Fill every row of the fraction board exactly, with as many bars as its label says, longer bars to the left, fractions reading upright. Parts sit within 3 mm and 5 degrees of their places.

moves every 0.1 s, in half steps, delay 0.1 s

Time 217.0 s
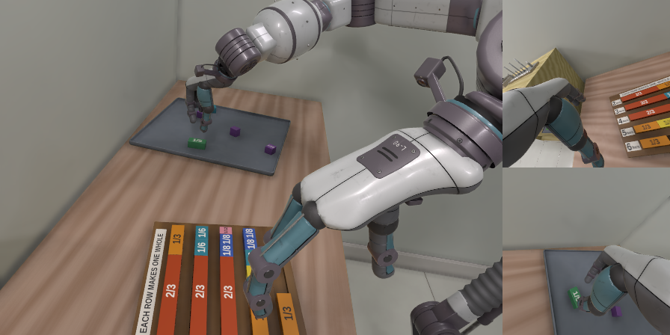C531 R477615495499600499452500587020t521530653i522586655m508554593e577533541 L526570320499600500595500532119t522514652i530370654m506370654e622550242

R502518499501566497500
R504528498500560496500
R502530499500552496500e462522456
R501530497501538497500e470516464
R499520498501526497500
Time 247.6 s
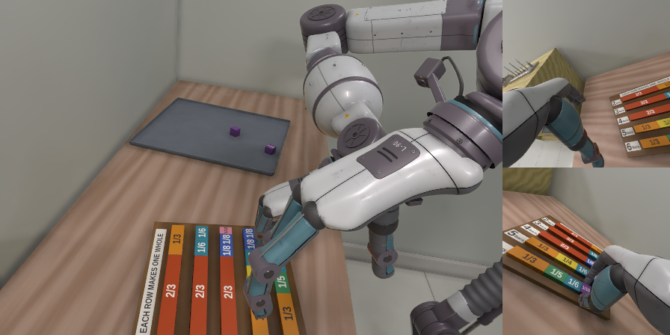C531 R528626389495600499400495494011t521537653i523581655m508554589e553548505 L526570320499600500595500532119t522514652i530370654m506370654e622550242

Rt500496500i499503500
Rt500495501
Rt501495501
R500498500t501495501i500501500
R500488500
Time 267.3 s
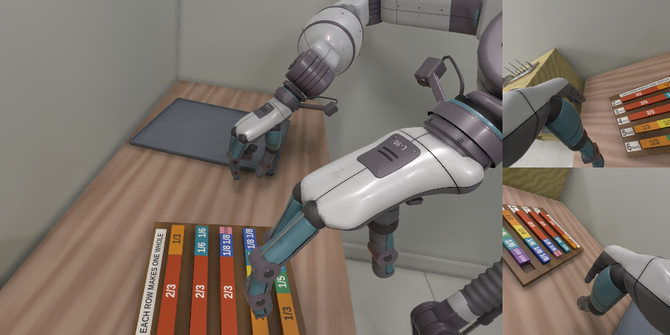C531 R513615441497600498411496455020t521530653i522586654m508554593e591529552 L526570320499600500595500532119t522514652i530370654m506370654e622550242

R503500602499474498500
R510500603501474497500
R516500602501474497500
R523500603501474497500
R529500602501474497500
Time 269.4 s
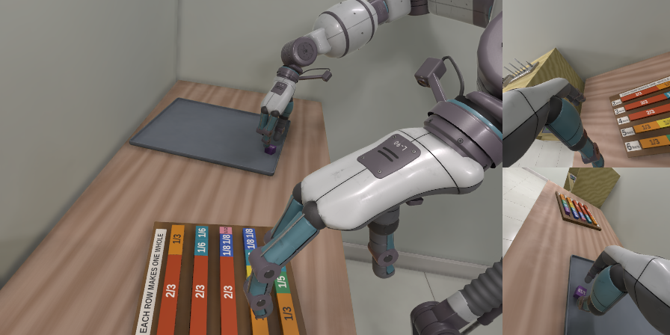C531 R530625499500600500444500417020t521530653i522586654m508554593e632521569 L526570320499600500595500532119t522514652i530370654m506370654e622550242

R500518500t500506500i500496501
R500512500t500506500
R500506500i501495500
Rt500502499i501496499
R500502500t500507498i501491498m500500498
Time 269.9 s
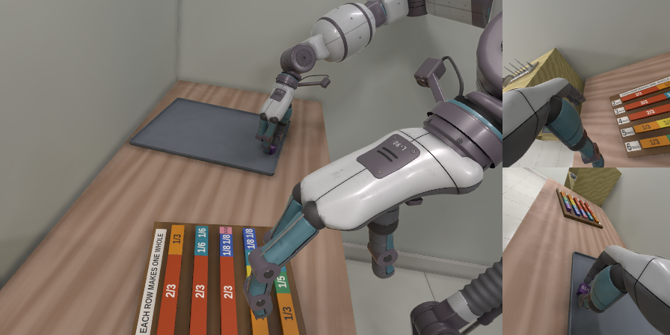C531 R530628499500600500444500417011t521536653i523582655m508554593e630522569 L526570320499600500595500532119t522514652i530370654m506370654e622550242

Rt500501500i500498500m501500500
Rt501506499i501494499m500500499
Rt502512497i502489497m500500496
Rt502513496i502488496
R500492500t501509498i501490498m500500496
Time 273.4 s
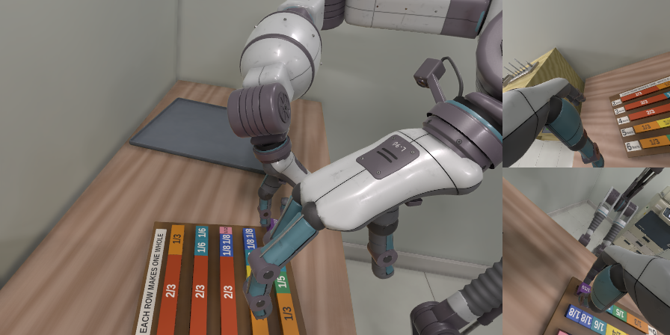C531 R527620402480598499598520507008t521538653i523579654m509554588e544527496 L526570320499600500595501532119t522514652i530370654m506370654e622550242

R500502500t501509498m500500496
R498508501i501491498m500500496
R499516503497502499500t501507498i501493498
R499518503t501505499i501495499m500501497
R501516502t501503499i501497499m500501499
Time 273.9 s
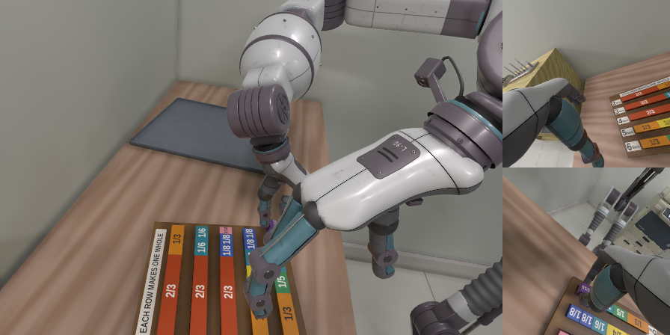C531 R527622402480598498598520506008t521538653i523578655m509555581e545529496 L526570320499600500595500532119t522514652i530370654m506370654e622550242

R500508496t500502500m500500501
R501506493i500498500m500499504
R501506493i500497499m500499504
R501510497t501504499
R502508499t500503499i500497499
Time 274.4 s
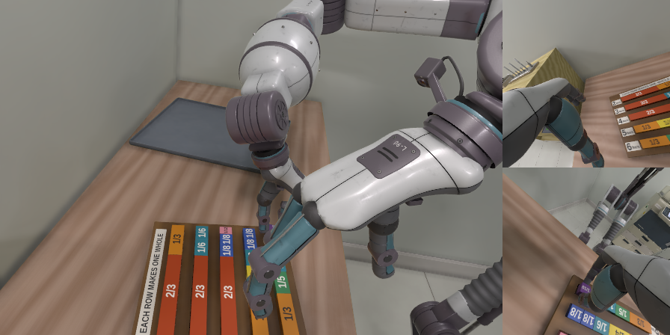C531 R528624401480598498598520506009t521537653i524579655m509554584e544530495 L526570320499600500595500532119t522514652i530370654m506370654e622550242

R503504501i500498500m500500501
R504502500501500497500t500504499i500496499
R503502501500500496500t501506499i501495499m500500499
R497502499500500487500t501505499m500501498
R491504500501500479500t500504499i500497499
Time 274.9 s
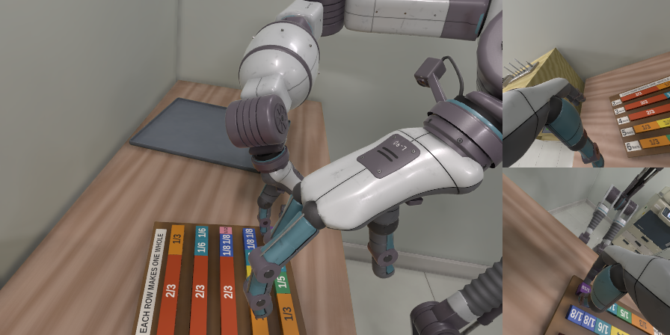C531 R528625401482598498598518506009t522537653i524579655m509554585e544531495 L526570320499600500595500532119t522514652i530370654m506370654e622550242

R490506498503500476500t500501500i500499500m500500501
R491504500503500479500t499500500i500501500e494512474
R495502498t500499500i500501500e495504482
R497500499500500496500t500499500i500501500
R501502502t500499500i499501500
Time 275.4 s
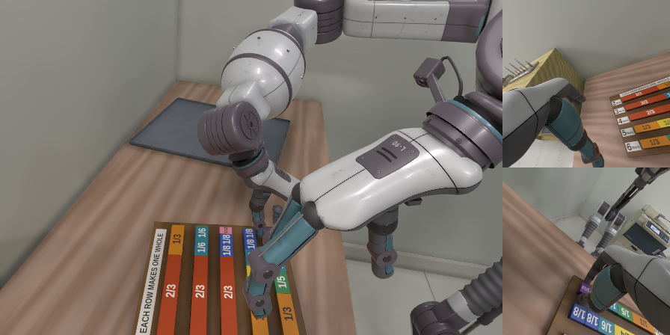C531 R527626401498600499600502506011t521536653i523580655m509555585e543534490 L526570320499600500595500532119t522514652i530370654m506370654e622550242

Rt500497500i499502500
Rt500498500
Rt500498500i500502500m500500502
Rm500499504
R500498500
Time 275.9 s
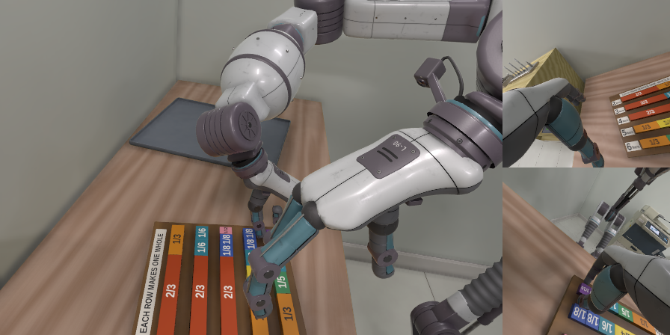C531 R527626401498600499600502506014t521534653i523583655m509554586e543534490 L526570320499600500595500532119t522514652i530370654m506370654e622550242

R502496499t500499500m500500503
R502486499
R501474502t500498500i499501500m500501502
R501458515500508500500t500495500i499504500m499500502
R503448532500516500500t500492500i499508500m499500502e513470547
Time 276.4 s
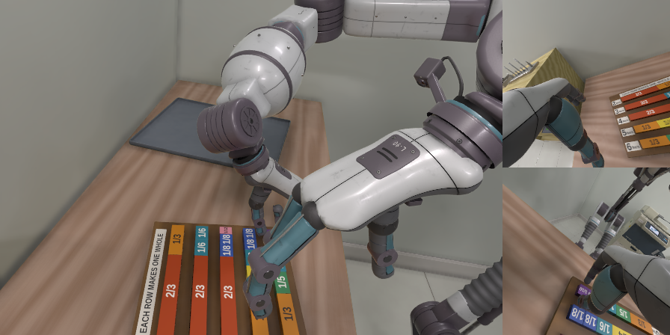C531 R527623401498600499600502506016t521532653i523584655m509554590e544532492 L526570320499600500595500532119t522514652i530370654m506370654e622550242

R505448554500526500500t500490500i499510500m500500502e526468572
R508458572500536500500t500489500i499511500e540474592
R511468591499546498500t500489500i499511500e556480610
R512476602499550498500t501491500i500508500e568484620
R513482608501552497500e581490623
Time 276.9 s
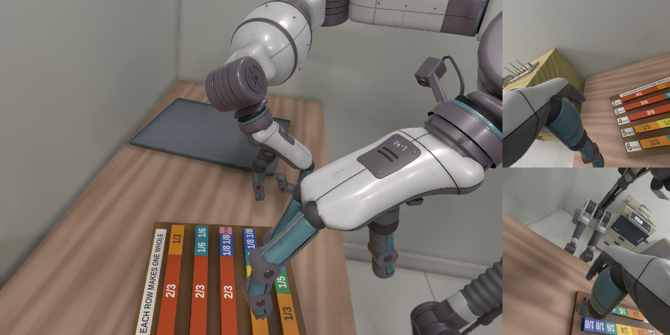C531 R529612418498600500597502476039t521517653i521600655m509554593e555526516 L526570320499600501595500532119t522514652i530370654m506370654e622550242

R512484606501552497500t500498500e585490614
R511472596499550498500e586484602
R511462584498542496500e580482587
R508454563499532498500
R505454545499522498500
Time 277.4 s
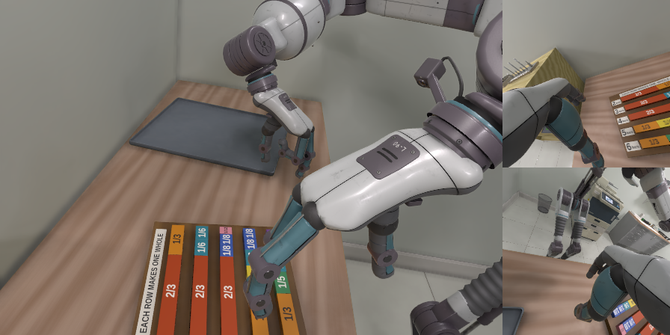C531 R532605442499600500580501439044t521514653i522602655m509554593e575522540 L526570320499600500595500532119t522514652i530370654m506370654e622550242

R502474521501512497500
R499490507
hold
R500500500
hold
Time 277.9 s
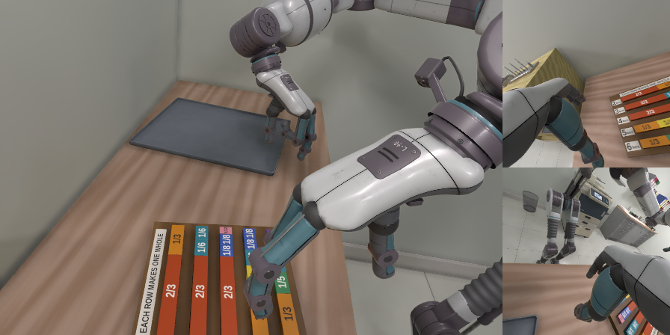C531 R532600446500600500575500433044t521514653i522602655m509554593e578521543 L526570320499600500595500532119t522514652i530370654m506370654e622550242

hold
hold
hold
hold
hold
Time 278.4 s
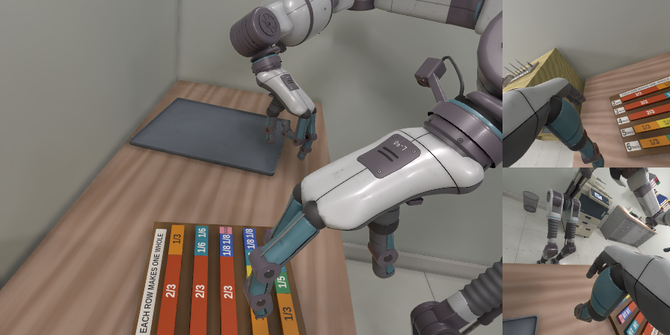C531 R532600446500600500575500434044t521514653i522602655m509554593e578521543 L526570320499600500595500532119t522514652i530370654m506370654e622550242

hold
hold
hold
hold
hold
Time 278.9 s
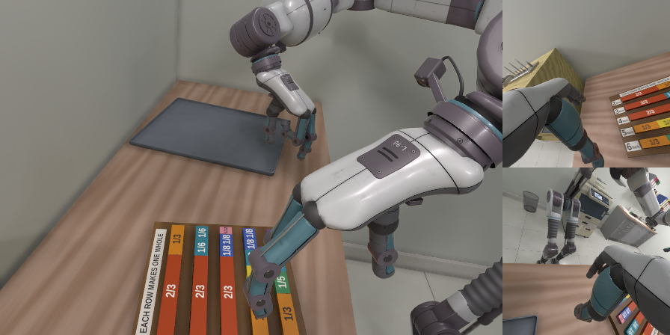C531 R532600446500600500575500434044t521514653i522602655m509554593e578521543 L526570320499600500595500532119t522514652i530370654m506370654e622550242

done
